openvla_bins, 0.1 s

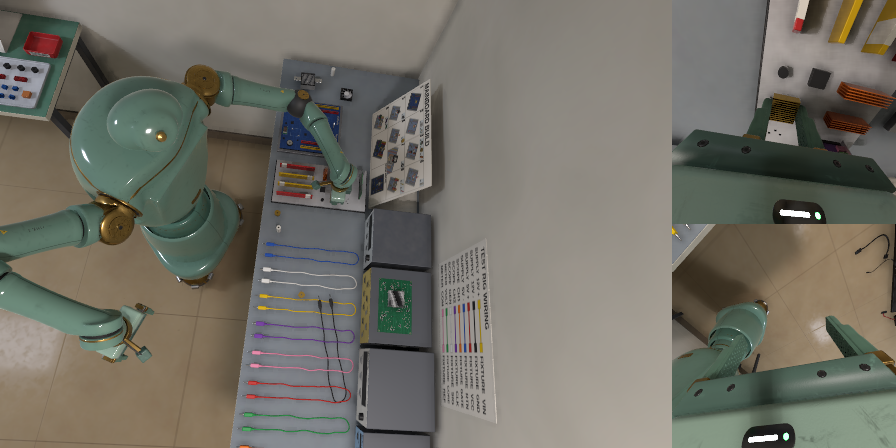R -511 280 995, -14 31 94, -40 85 -34, 110. L -4 -100 1461, -14 31 94, 7 -95 32, 33. Base. Camera 1371, 14 -31 -94

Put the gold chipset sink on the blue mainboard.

128 128 128 128 128 128 255 128 127 126 128 128 128 66 128 128 128
